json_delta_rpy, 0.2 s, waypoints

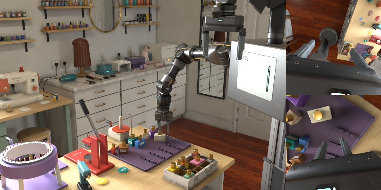R 233 -664 112, 0 1 -100, -90 44 1, 40. L 400 149 724, 0 0 -100, 45 -89 0, 110. Base. Camera 981 989 881, -33 -90 -28, -94 35 -1

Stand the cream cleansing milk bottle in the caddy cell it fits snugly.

{"right": {"position": {"x": -6.9, "y": -52.0, "z": -8.3}, "rotation": {"roll": -0.3, "pitch": -0.1, "yaw": -0.1}}, "left": {"position": {"x": 0.2, "y": 0.3, "z": -0.1}}, "base": {"forward": 0.1, "left": -0.1, "turn_left": 0.0}}
